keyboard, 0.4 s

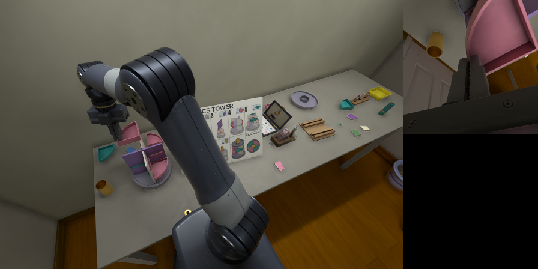R -306 496 382, 2 96 -28, 100 0 7, 2. Base. Camera 760, 0 78 62, 100 0 0

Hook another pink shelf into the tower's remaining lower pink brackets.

> a29 f83 x2
